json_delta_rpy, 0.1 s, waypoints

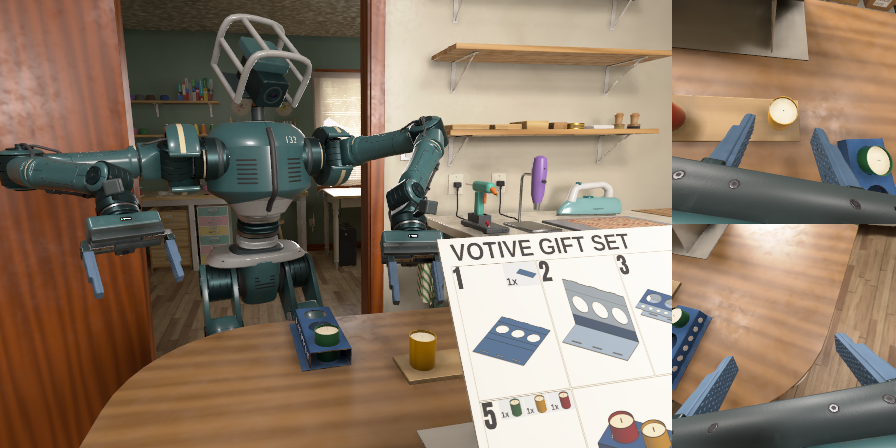R 469 -329 158, 65 17 -74, 25 -97 0, 110. L 637 98 110, 60 -29 -75, -43 -90 1, 64. Base. Camera 1172 -317 362, -88 43 -18, 44 90 -1

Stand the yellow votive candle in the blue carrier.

{"right": {"position": {"x": -0.1, "y": -0.1, "z": -0.4}, "rotation": {"roll": 0.1, "pitch": 0.0, "yaw": 0.1}}, "left": {"position": {"x": 0.8, "y": 1.3, "z": -0.4}, "rotation": {"roll": 0.0, "pitch": -0.1, "yaw": 0.0}}, "base": {"forward": 0.6, "left": 0.1, "turn_left": 0.0}}
